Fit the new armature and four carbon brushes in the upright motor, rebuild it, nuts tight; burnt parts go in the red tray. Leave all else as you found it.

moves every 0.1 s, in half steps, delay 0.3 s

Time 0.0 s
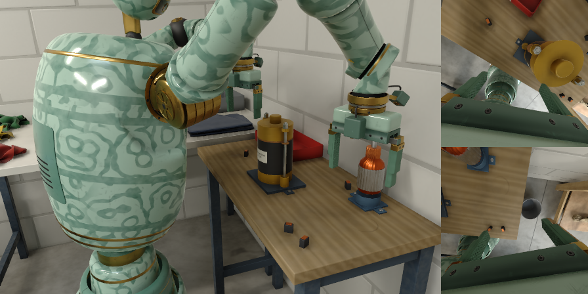C520 R565572406500600500562500422110e518482364 L514564500501600500562500421110e465505554

hold
R498494500 L498494500
R498484498e498488496 L498484498e493476495
R498470498e499476492 L498470498e488456487
R498458498e499468490 L498456498502500498500e486446486
R498450498e495464491 L496448498e484444486
R500450500502500498500e495462493 L498450500e486446486
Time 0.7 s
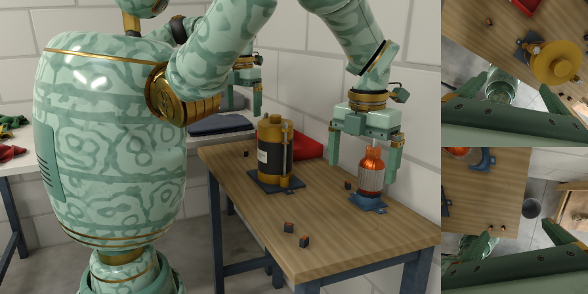C520 R565570406500600500562500422110e518481363 L514561500501600500562500421110e465503553

R500454500e497462492 L500454500e488450487
R498456500500500500500e501464494 L500458498e490454487
R498458498e503464496 L500460500e491454489
R500460500e503464496 L500460500e491454489
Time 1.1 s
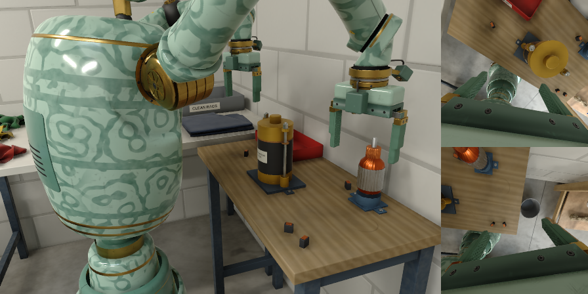C520 R565559406501600501562500422110e517473361 L513551500501600501562500421110e462491550

R500458500e502462496 L500456500e491454489
R498456500e502462496 L498456500e491454489
R500456500e502462496 L498458500e491454489
R500460500e504464498 L500460500e493456489
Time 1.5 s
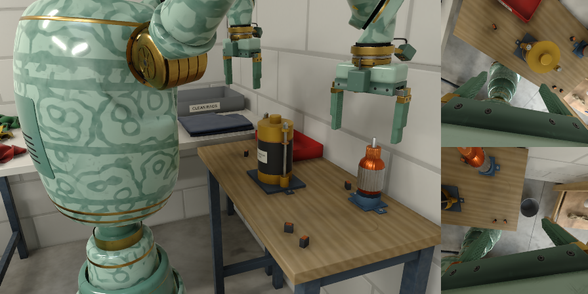C520 R564550406500600500562500422110e517465360 L514541500501600501562500421110e459481547

R500460500e504464498 L500460500e493456491
R500464500e506466497 L500464502498500500500e493458491
R500474500500500500500e508474499 L500476502e497468492
Re506488499
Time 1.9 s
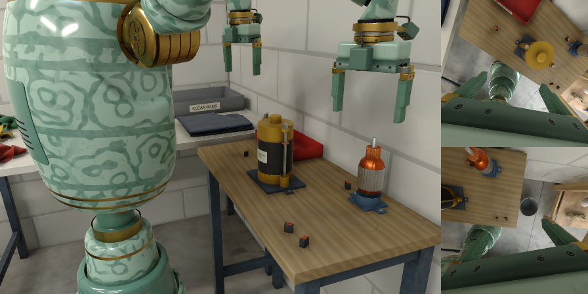C520 R565541406501600500563500422110e518456360 L514532500501600501562500421110e457471545

R500498502 L500498500
hold
R498496500500500500500
hold
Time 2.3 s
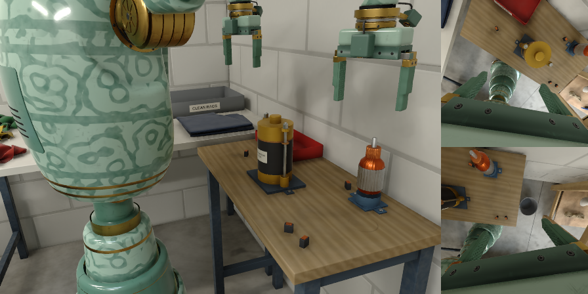C520 R565537406500600500562500422110e519451359 L514528500501600500562499421110e456464544

hold
hold
R500500500 L500498496498500500500
L497498492494502501500e498496500
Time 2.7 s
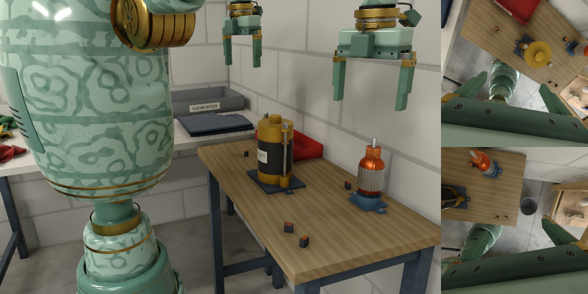C520 R565537406500600500562500422110e519451359 L514528500501600500562499421110e456464544

L494496487488504501500e494494503
L494494483484504500500e491494507
L493492479480504498500e489496511
L493490473475502497500e487494512
L492488467471502497500e485492512
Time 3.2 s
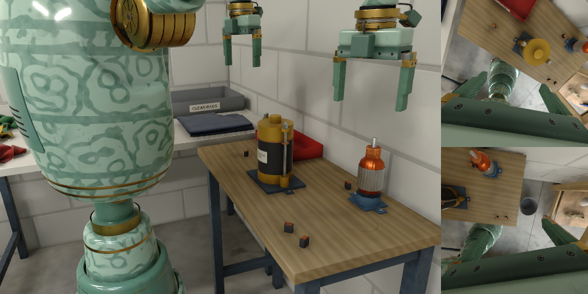C520 R565537406500600500562500422110e519451359 L513528498501600496561496421110e456463544

L494482464469502496500e484492514
L497474462465500494500e480492517
L499468460461496493500e478494519
L503460459459492491500e474490519
